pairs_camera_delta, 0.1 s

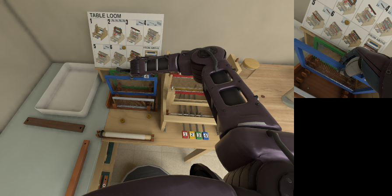R -85 -116 709, -26 52 82, 9 -83 55, 7, tips 13 29 104, 20 49 106, 6 49 105, -9 34 52, -18 33 46. Base. Head -10 56. Camera 1488, 0 -56 -83

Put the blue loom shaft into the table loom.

position x=+0 y=-31 z=-45 rotation rx=-0.1 ry=+0.0 rz=-0.1 grip=-7 thumb thumb_x=+2 thumb_y=+15 thumb_z=-6 index index_x=-2 index_y=-8 index_z=-3 middle middle_x=-1 middle_y=-8 middle_z=-3 ring ring_x=+0 ring_y=+0 ring_z=-2 little little_x=+1 little_y=+0 little_z=-1 | base forward=+0 left=+0 turn_left=+0.0
